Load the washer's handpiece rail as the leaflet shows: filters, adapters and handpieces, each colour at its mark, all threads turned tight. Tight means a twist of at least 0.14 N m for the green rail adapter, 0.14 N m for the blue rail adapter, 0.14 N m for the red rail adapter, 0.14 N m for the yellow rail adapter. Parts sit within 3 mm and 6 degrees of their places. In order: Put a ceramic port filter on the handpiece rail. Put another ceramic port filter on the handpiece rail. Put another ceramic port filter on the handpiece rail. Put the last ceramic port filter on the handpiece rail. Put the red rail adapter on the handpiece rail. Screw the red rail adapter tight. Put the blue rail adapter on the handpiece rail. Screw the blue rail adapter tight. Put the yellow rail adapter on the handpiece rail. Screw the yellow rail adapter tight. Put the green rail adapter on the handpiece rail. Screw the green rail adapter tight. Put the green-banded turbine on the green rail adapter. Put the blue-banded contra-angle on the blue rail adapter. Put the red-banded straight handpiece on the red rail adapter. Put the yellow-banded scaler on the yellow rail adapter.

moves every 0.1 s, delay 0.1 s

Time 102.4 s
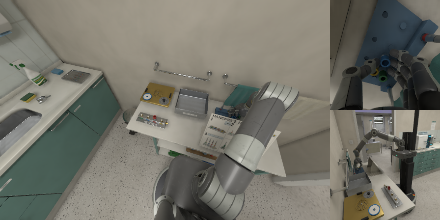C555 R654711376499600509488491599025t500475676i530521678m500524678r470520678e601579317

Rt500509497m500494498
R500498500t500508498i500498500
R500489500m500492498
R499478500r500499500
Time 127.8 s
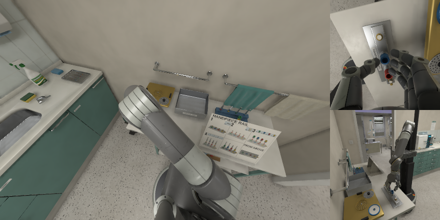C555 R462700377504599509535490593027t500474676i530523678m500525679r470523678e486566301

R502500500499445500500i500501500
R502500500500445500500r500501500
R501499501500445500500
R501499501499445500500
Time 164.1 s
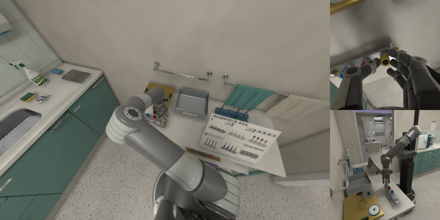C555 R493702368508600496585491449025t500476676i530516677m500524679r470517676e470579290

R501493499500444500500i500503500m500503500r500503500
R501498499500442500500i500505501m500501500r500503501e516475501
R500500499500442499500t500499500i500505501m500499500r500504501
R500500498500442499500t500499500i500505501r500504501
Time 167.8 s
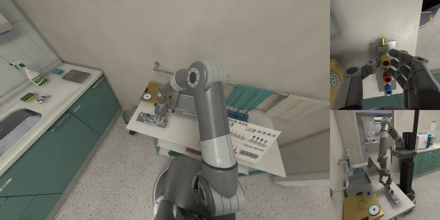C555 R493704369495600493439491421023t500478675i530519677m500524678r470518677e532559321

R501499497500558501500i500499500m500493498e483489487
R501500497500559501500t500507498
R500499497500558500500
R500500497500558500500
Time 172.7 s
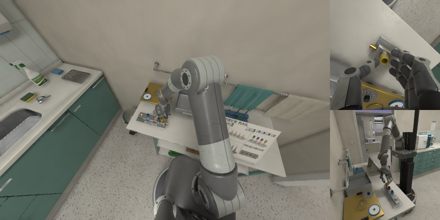C555 R493700368492600498406491466028t500473676i530524678m500525678r470524678e528554316

R499506501500445500500e510513513
R498507501500449500500e508513512
R499505500500468500500e504508507
R500501500500489500500
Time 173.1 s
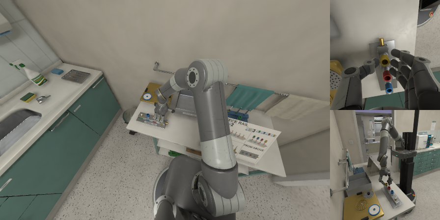C555 R493703369497600492467491406028t500473676i530524678m500525678r470524678e533559322

hold
hold
R501503500t500503500i500497500m500496500r500496500
R501504500t500511500i500489500m500489500r500489500
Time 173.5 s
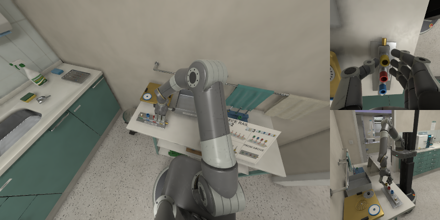C555 R493703369497600492471491405028t500473676i530524678m500525678r470524678e533560322

R500503500t500511500m500489500
Rt500507497i500498499m500497498r500498498
R500501500500502500500t500516492i500497497m500490495r500497497
R500502500500507500500t500524487i500494495m500485493r500493495
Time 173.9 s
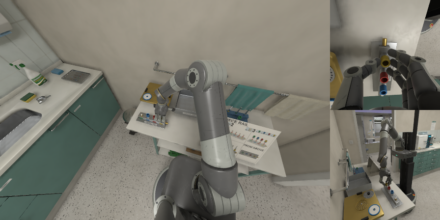C555 R493704369497600492470491405023t500477676i530516677m500524679r470515677e533560323

R500501499500523500500
R501500498500539500500t500524490i500492498m500479494r500492498
R501499497500547500500t500522490m500478493
R501499497500550500500i500497500
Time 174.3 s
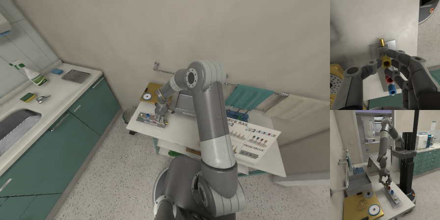C555 R494704369494600494434491425021t500481674i530508673m500526678r470507673e531558320

R500500496500552501500i500498500m500476493r500498500e484491488
R500499496500552501500t500522491
R499499496500552500500t500522490m500476492
R499500497500551499500
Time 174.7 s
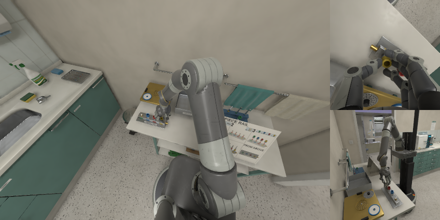C555 R494704368490599500401490493021t500482674i530506673m500526679r470505673e524555315

R498499497500551500500t500522490i500499500m500474491r500498499
R497499497500552500500
R497500498500552500500e464499482
R497500498500552499500
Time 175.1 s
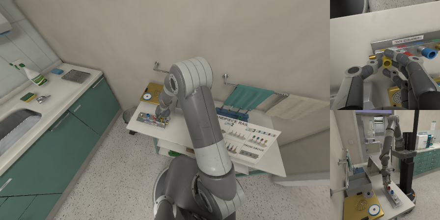C555 R494704367492600506425490565021t500482674i530505673m500526679r470504673e512553309

R497499499500552499500
R497499499500548500500
R498499500500529500500
R499499501500510500500m500472490
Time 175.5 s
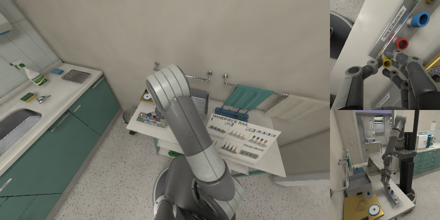C555 R493704367498600510486490599021t500483674i530505673m500527679r470503672e499555302

hold
hold
R499500500500507500500
R499500500500515500500
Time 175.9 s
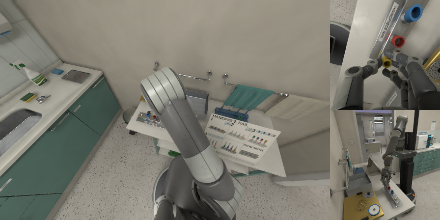C555 R493704367499599510492490599021t500482674i530505673m500527679r470503672e498556302

R499499501500518500500
R499499501500518500500
R499499501499518500500
R499500501499517500500
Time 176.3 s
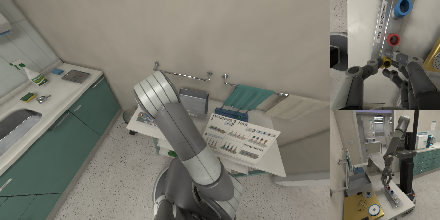C555 R493704367501599510514490598021t500482675i530505673m500527679r470503672e494557300

R500500501500513500500
R500499500500509500500
R501500500500507500500
R501500500500506500500
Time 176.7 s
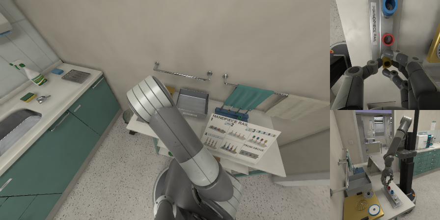C555 R492704367503600509534490593021t500483674i530505673m500527679r470503672e490559297

R501500500500506500500
R501500500500508500500
R501500500500512500500
R501500501499516500500t500520491i500499500m500471489e487509494
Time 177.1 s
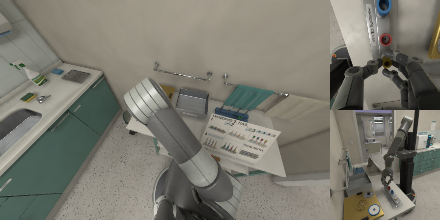C555 R492704367504599509544490589020t500483674i530505673m500527679r470503672e487560296

R500500501499518500500
R500500501500518500500
R500500501500518500500
R500500500500499500500
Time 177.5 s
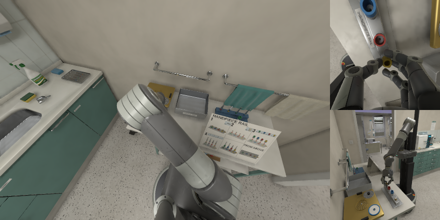C555 R492704367506600507565490575021t500483674i530504673m500527679r470503672e482564294

hold
hold
hold
Rm500469489
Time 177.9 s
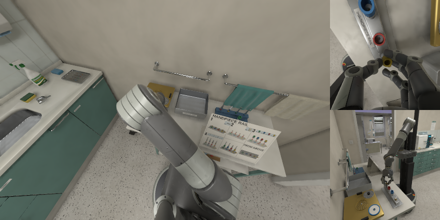C555 R492704367506600508562490578020t500483674i530504673m500527679r470503672e483563294

hold
R499500502500504500500
R498500503500510500500
R498499504500514501500
